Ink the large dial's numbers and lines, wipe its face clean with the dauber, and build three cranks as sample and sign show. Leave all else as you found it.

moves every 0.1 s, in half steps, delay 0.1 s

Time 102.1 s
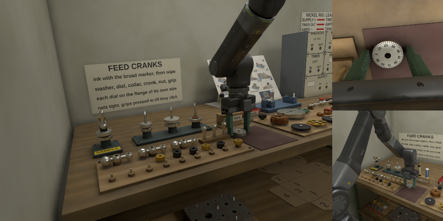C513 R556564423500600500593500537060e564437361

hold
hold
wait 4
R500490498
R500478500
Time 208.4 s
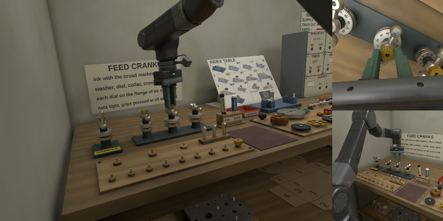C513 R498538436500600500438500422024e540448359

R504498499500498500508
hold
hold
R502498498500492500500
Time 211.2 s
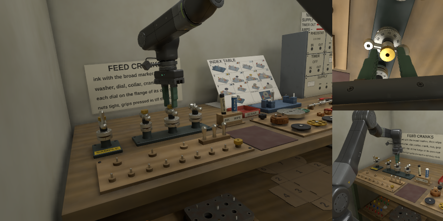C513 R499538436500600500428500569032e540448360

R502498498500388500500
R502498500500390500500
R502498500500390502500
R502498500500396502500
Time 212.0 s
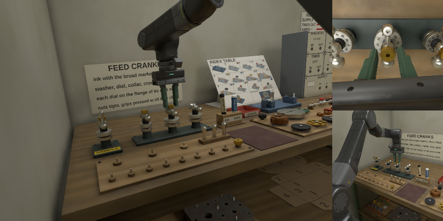C513 R498538436500600500411500455032e540448359

hold
hold
hold
hold
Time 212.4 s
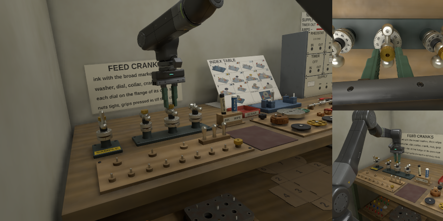C513 R498538436500600500411500455024e540448360

hold
R504498497502546500500
R504498497502592500500
R504498497500610500500
R504498497500612500500
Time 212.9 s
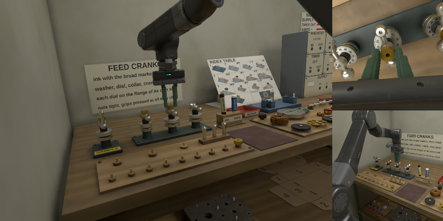C513 R498538436500600500400500497024e540448359

R504498497500612500500
R504498499500610500500
R504498499500610500500
R504498499500612500500
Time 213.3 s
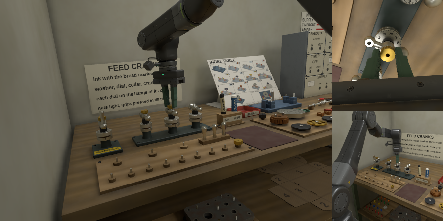C513 R498538436500600500431500572024e540448359

R504498497500612500500
R502498498500612500500
R502498498500610500500
R504498499500610500500
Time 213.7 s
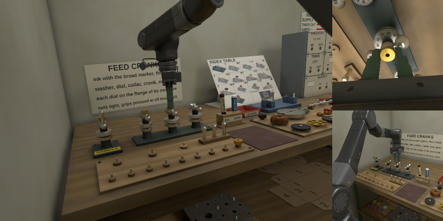C513 R498538436500600500508500600024e540448359

R504498499500612500500
R504498499500612500500
R504498499500612500500
R504498499500612500500
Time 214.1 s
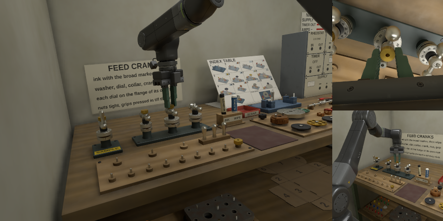C513 R498538436500600500579500561024e540448359

R504498499500610500500
R504498499500610500500
R504498499500612500500
R504498499500612500500
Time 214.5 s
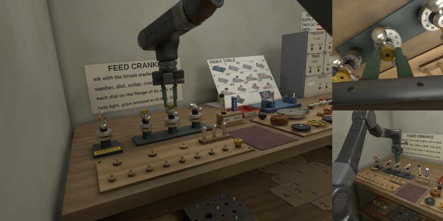C513 R498538436500600500599500483024e540448359

R504498499500610500500
R504498499500610500500
R504498499500612500500
R504498499500612500500
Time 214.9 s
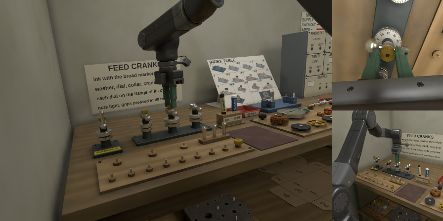C513 R498538436500600500554500416024e540448359

R504498499500612500500
R504498499500612500500
R504498499500610500500
R504498499500602500500
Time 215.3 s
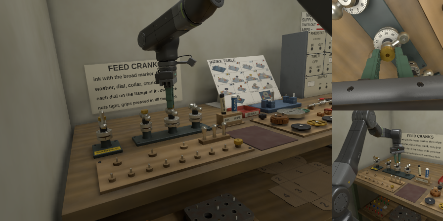C513 R498538436500600500473500404024e540448359

R504498499500566500500
hold
hold
hold
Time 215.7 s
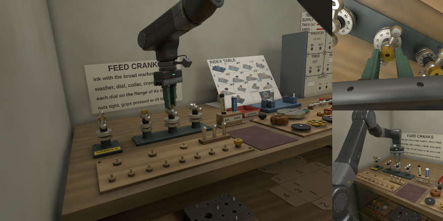C513 R498538436500600500438500422024e540448359

R504498499500500500510
R504498499500500500507
hold
hold
R502498498500474500500
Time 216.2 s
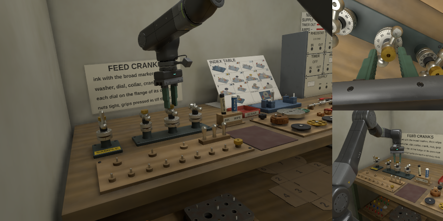C513 R499538436500600500438500422034e540448359

R502498498500430500500
R502498498500400500500
R502498498500390500500
R502498498500388500500
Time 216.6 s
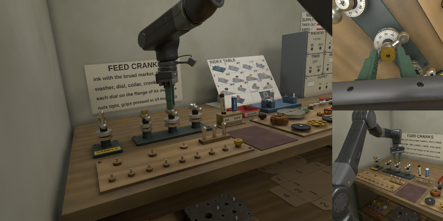C513 R499538436500600500487500401031e540448359

R502498498500388500500
R502500500500390500500
R502500500500390500500
R502498500500388500500
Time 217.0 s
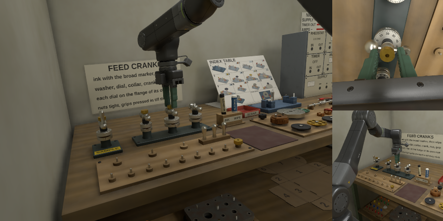C513 R499538436500600500565500424031e540448359

R502498498500388500500
R502498498500390500500
R502498498500390500500
R502498500500390500500
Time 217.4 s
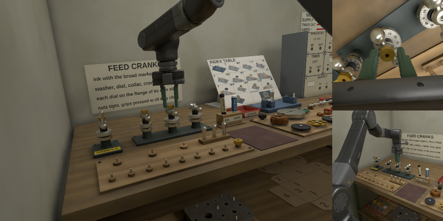C513 R499538436500600500600500497031e540448359

R502498500500388500500
R502498498500388500500
R502498498500390500500
R502498498500390500500
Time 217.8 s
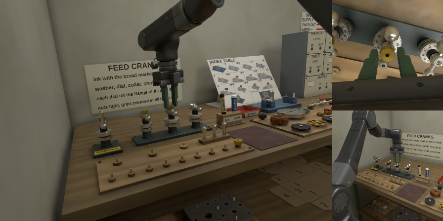C513 R498538436500600500569500572031e540448359

R502498500500388500500
R502498500500388500500
R504498499500390500500
R502498498500390500500
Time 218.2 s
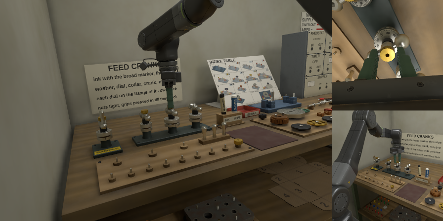C513 R499538436500600500492500600031e540448360

R502498498500390500500
R502498498500388500500
R502498500500388500500
R502498500500390502500
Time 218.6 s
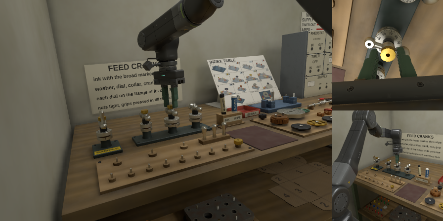C513 R499538436500600500421501561031e540448360

R502498500500390502500
R502498498500388500500
R502498498500388500500
R502498500500414500500
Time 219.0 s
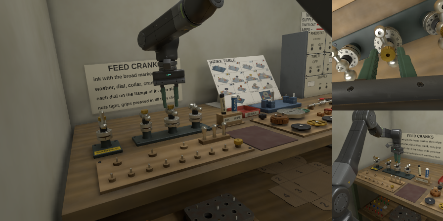C513 R498538436500600500402500483031e540448360

R502498500500458502500
hold
hold
R504498497500502500483
hold
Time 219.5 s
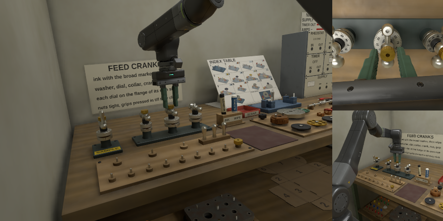C513 R498538436500600500411500455031e540448360

hold
hold
R502498500
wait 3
R502498500502546500500
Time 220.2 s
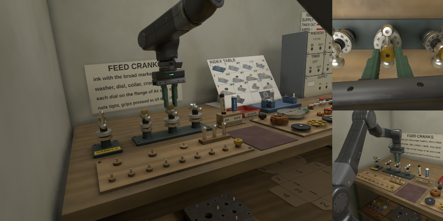C513 R499538436500600500410500456024e540448359

R502498500502592500500
R502498500500610500500
R502498500500610500500
R504498499500610500500
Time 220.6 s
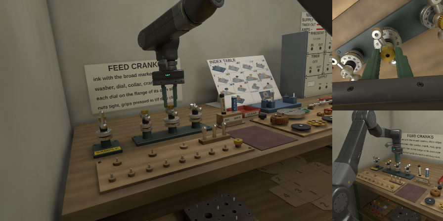C513 R498538436500600500402500519024e540448359

R504498499500612500500
R504498499500612498500
R504498499500612498500
R504498499500610500500
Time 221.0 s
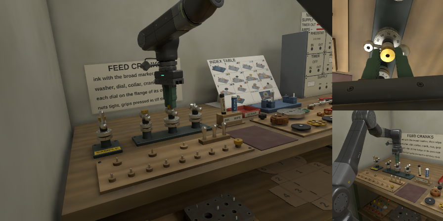C513 R498538436500600500448500585024e540448359

R504498499500610500500
R504498499500612500500
R504498499500612500500
R504498499500612500500
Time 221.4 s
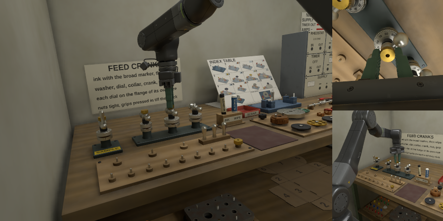C513 R498538436500600500528500596024e540448359

R504498497500610500500
R504498497500610500500
R504498497500612500500
R504498497500612500500
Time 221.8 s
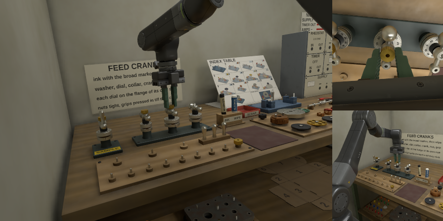C513 R498538436500600500590500544024e540448359

R504498497500610500500
R504498497500610500500
R504498497500612500500
R504498497500612500500
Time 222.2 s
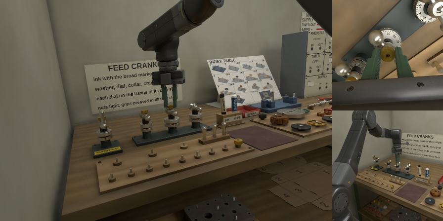C513 R498538436500600500593500463024e540448359

R504498497500610500500
R502498498500610500500
R502498498500612500500
R502498498500612500500
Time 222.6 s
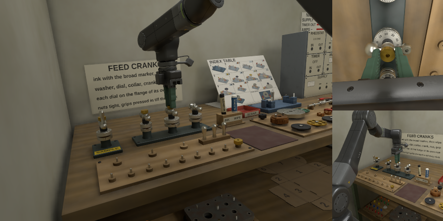C513 R499538436500600500535500406024e540448359

R502498498500612500500
R502498498500610500500
R502498500500602500500
R502498500500566500500
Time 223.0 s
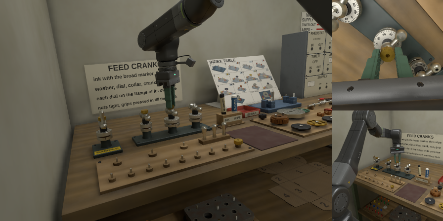C513 R499538436500600500454500411024e540448359

hold
hold
hold
R502498500500500500510
R502498500500500500507
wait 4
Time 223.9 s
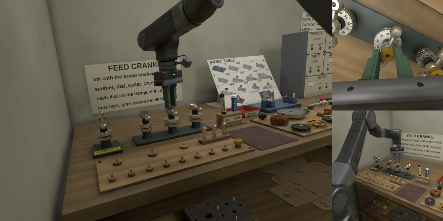C513 R499539436500600500438500422024e540448359

hold
hold
R502498498500474500500
R502498498500430500500
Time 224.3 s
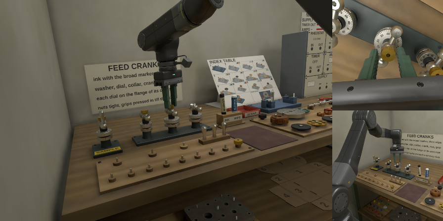C513 R499539436500600500438500422031e540448360

R502498498500400502500
R502498498500392502500
R504498499500390500500
R502498500500388500500
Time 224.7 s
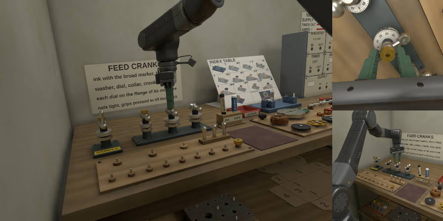C513 R499538436500600500498500400031e540448359

R502500498500388500500
R502498498500390500500
R502498498500390500500
R502498500500388500500
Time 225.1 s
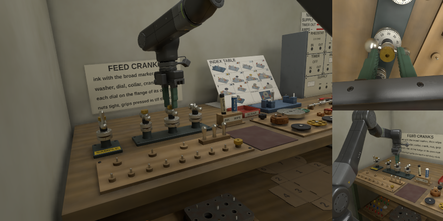C513 R499539436500600500573500431031e540448359

R502498500500388500500
R502498498500390500500
R502498498500390500500
R502498498500388500500
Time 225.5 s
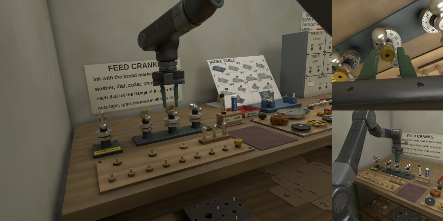C513 R498539436500600500600500508031e540448359

R504498499500388500500
R504498499500390500500
R502498500500390500500
R502498498500388500500
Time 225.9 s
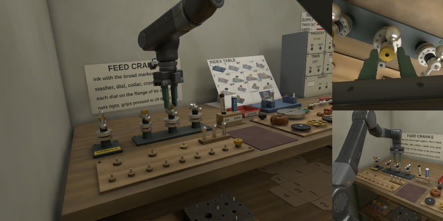C513 R499538436500600500561500579031e540448359

R502500498500388500500
R502498498500390500500
R502498500500390500500
R502498500500390500500
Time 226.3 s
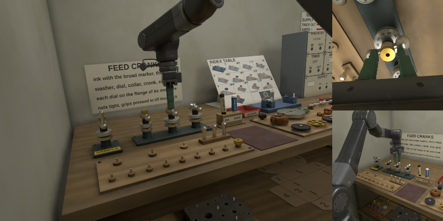C513 R499539436500600500482500598031e540448360

R502498500500388500500
R502498498500388502500
R502498498500390502500
R502498498500390500500
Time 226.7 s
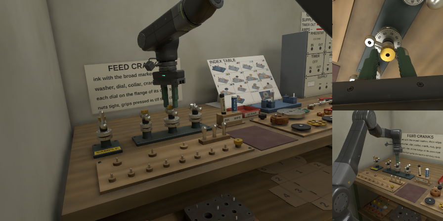C513 R499539436500600500415500553031e540448360

R502498500500388500500
R502498500500388500500
R502498500500414500500
R502498498500458500500
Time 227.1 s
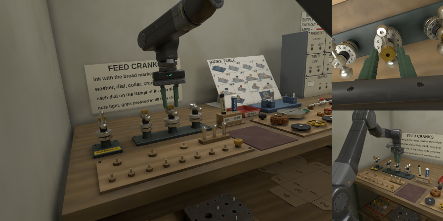C513 R499538436500600500404500473031e540448360

hold
hold
R502498498500502502483
hold
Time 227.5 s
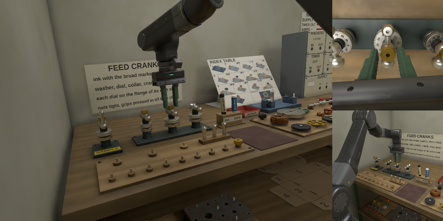C513 R499538436500600500411500455031e540448360

hold
hold
hold
hold
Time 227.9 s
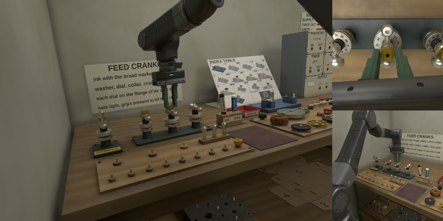C513 R498538436500600500410500456024e540448359

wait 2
R502500500500546500500
R502500500500592500500
R502500500500610500500
R504500499500610500500
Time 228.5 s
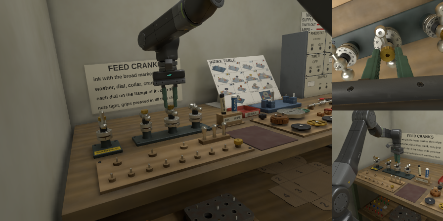C513 R498538436500600500400500498024e540448359

R504500499500610500500
R504500499500612500500
R504500499500612500500
R504500499500610500500
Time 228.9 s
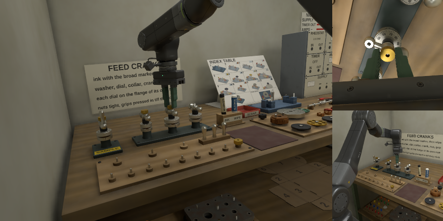C513 R498538436500600500431500573024e540448359

R504500499500610500500
R504500499500612500500
R504500499500612500500
R504500499500612500500
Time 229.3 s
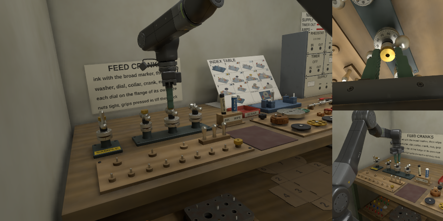C513 R498539436500600501508500600024e540448359

R504500497500610500500
R504500497498610500500
R504500497498612500500
R504500497500612500500
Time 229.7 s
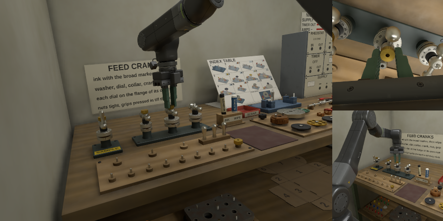C513 R498539436500600500579500561024e540448359

R504500497500610500500
R504500497500610500500
R504500497500612500500
R504500497500612500500
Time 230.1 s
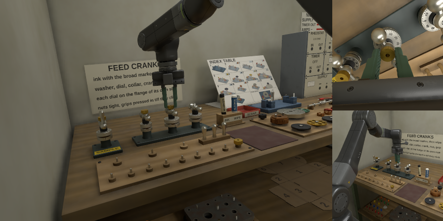C513 R498539436500600500599500483024e540448359

R504500497500612500500
R504500497500610500500
R502500498500610500500
R502500498500612500500
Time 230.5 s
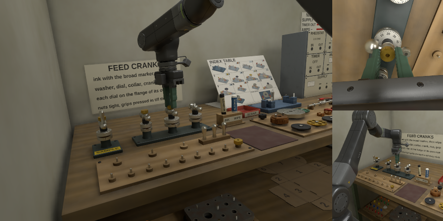C513 R499539436500600500553500416024e540448359

R502500498500612500500
R502500498500610500500
R502500500500610500500
R502500500500604500500
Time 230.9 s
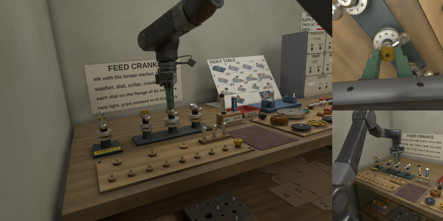C513 R499539436500600500473500404024e540448360

R502500500500566500500
hold
hold
R502498500500500500500
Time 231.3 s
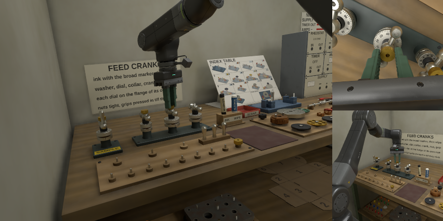C513 R499539436500600500438500422024e540448360

hold
R502498500500500500510
R502498500500500500507
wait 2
R502498498500492500500
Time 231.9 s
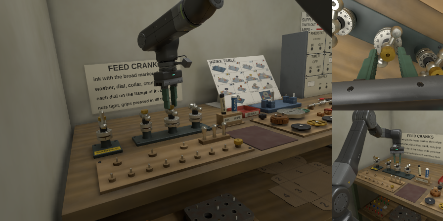C513 R499539436500600500438500422031e540448360

R502498498500452500500
R502498498500412502500
R502498498500394502500
R504498499500390500500
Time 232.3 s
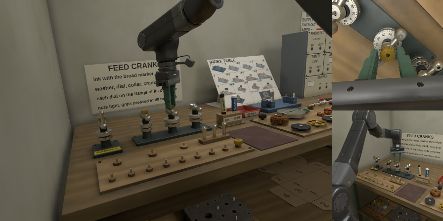C513 R498539436500600500468500405031e540448360

R502500500500388500500
R502500498500388500500
R502498498500390500500
R502496498500390500500
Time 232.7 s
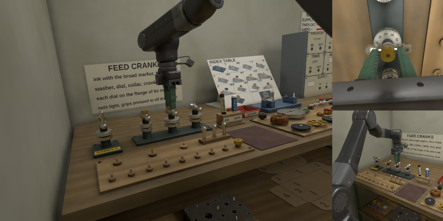C513 R499539436500600500548500412031e540448360

R502498500500388500500
R502498500500388500500
R502498500500390500500
R504498497500390500500
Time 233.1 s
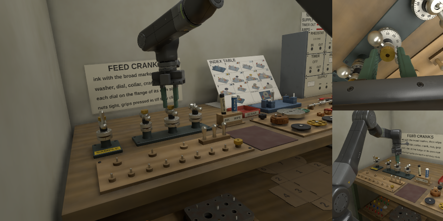C513 R498539436500600500597500477031e540448359

R504498497500388500500
R502498498500388500500
R502500500500390500500
R502500500500390500500
